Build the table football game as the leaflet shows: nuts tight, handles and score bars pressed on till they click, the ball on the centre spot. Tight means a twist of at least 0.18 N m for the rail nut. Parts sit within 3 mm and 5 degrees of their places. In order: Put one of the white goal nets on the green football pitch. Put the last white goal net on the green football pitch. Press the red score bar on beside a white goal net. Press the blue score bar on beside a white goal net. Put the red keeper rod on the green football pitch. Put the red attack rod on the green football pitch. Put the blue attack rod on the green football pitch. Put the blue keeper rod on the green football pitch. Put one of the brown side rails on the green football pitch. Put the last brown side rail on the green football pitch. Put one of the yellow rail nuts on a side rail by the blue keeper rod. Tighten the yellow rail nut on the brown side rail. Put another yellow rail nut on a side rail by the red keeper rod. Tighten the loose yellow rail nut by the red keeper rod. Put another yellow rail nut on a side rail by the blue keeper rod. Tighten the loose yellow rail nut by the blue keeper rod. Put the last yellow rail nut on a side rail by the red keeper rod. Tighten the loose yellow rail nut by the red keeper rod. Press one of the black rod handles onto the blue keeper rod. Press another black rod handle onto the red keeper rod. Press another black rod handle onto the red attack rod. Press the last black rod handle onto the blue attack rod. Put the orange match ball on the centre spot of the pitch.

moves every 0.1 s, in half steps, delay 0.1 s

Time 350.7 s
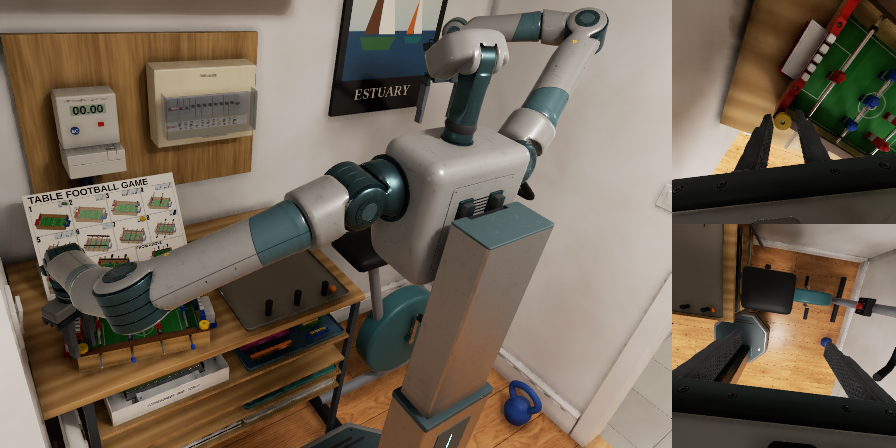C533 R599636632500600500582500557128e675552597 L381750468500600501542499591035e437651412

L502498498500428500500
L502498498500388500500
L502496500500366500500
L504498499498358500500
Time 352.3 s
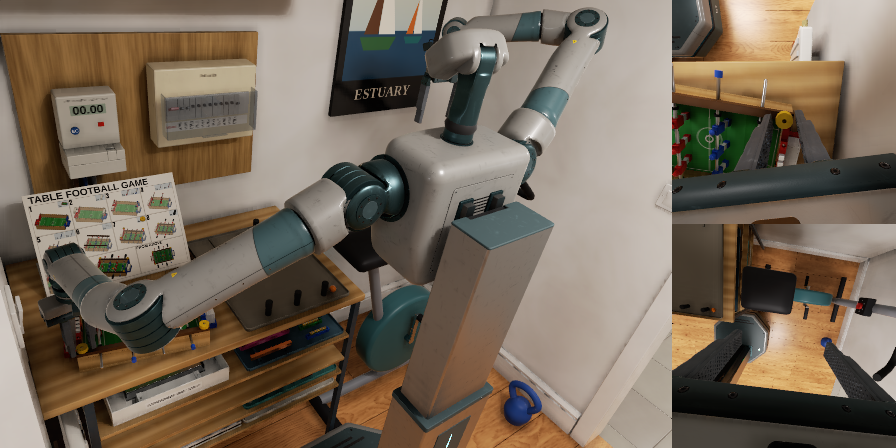C533 R599636632500600500582500557128e675551597 L381750468500600501434501425035e441661412

L504498499500356500500
L504498499500356500500
L502498500500356498500
L502498500500356498500
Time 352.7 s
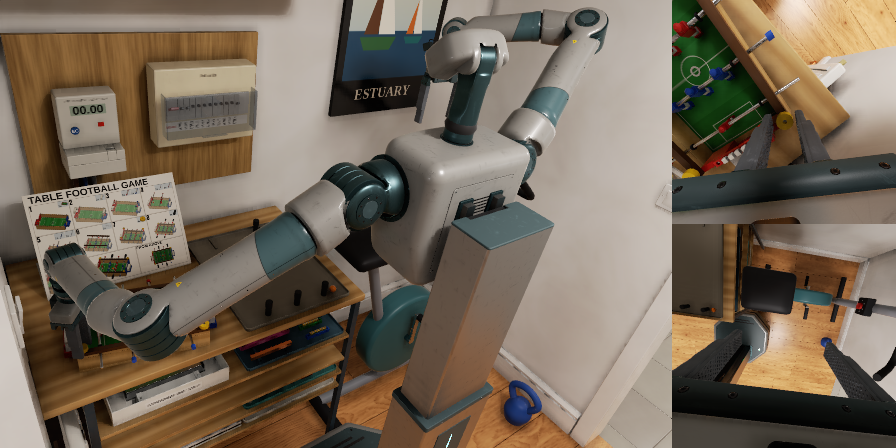C533 R599636632500600500582500557128e675551597 L381749468500600501499501400035e443666412

L502496498500356500500
L502498500500356500500
L502498500500356500500
L502498500500356500500
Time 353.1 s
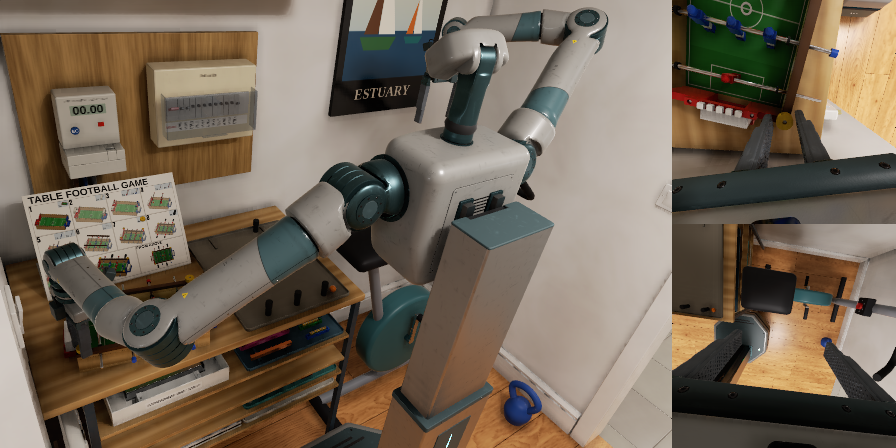C533 R599636632500600500582500557128e675551597 L380750468500600501579500439035e446672414

L504498499500358500500
L504498499500386500500
L502498498500428500500
L502498498
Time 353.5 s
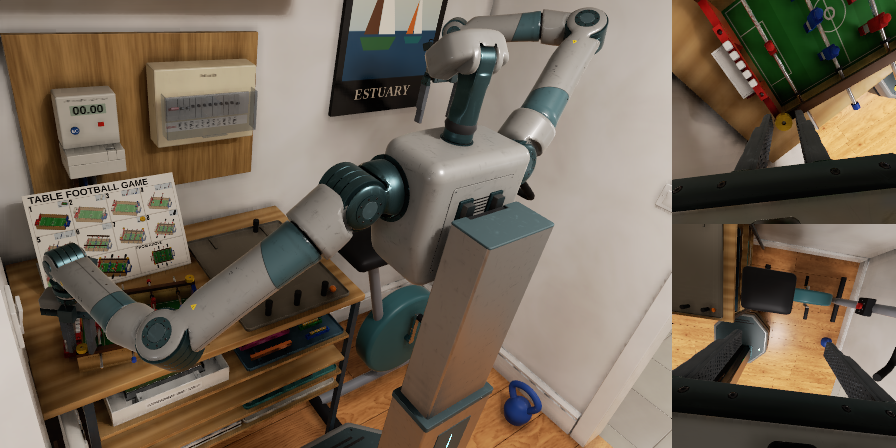C533 R599636632500600500582500557128e675551597 L381750468500600501600500508035e450680418

hold
hold
L502498500498500500465
hold
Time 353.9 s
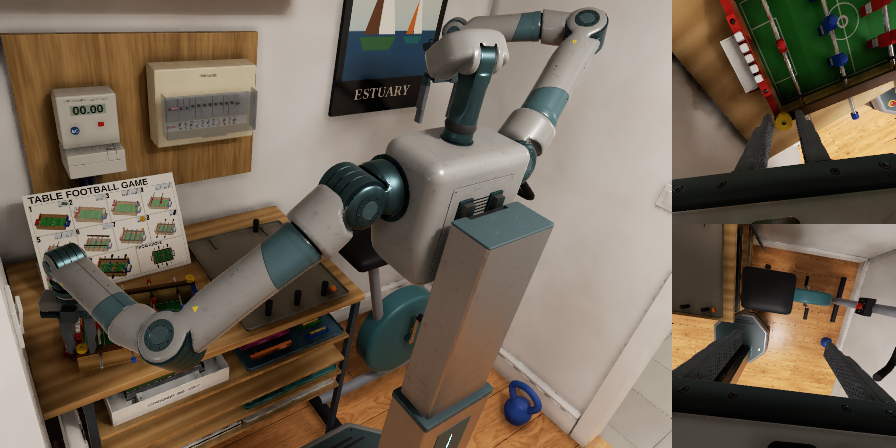C533 R599636632500600500582500557128e675551597 L381750468500600501599500517034e450682419

hold
hold
hold
L502498500500528500500
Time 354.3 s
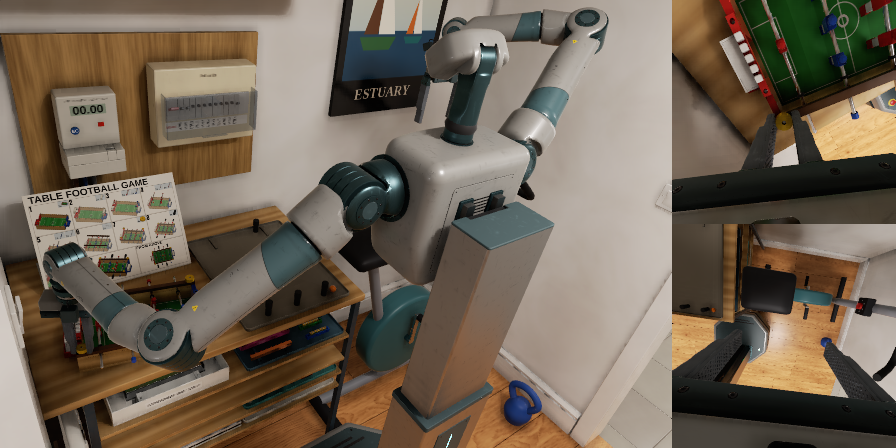C533 R599636632500600500582500557128e675551597 L381750468500600500599500516024e450682419

L502498500500572500500
L502498500500612500500
L502498500500634500500e476450477
L502498500500640500500
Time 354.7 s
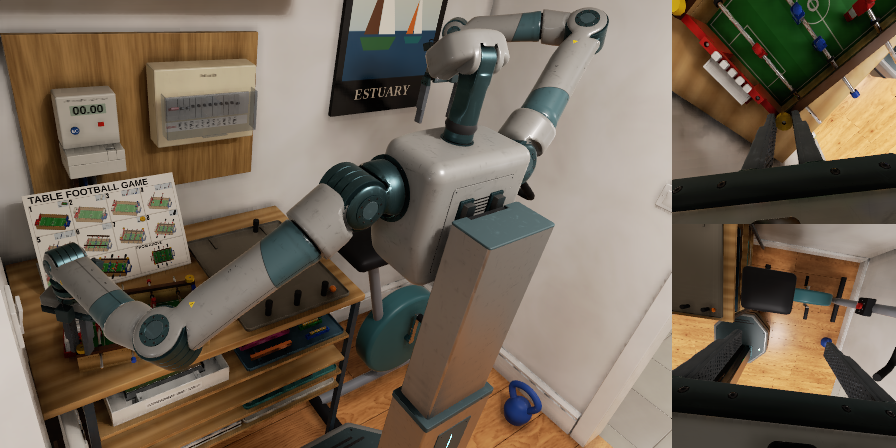C533 R599636632500600500582500557128e675551597 L381750468500600500597500476024e449679417

L502498500500642500500
L502498500502644500500
L500498500502644500500
L500498500502644502500
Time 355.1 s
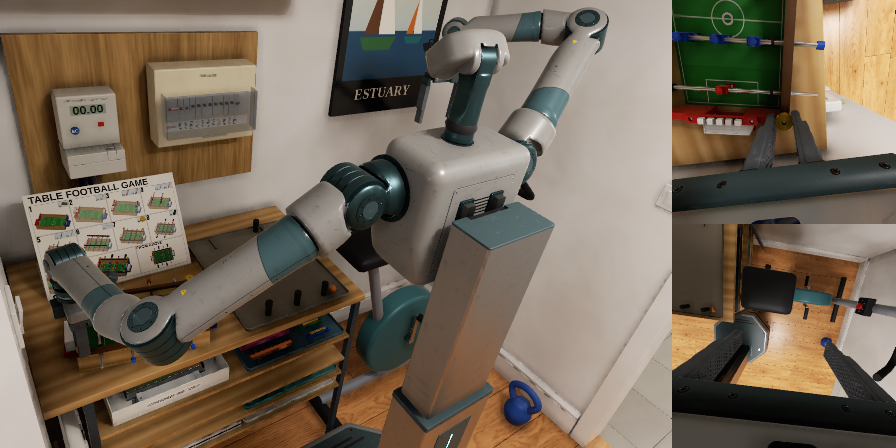C533 R599636632500600500582500557128e675551597 L381750468501600500550500413024e445671414

L500498500500644502500
L500498500500644502500
L500498502500644502500
L500498502500644502500
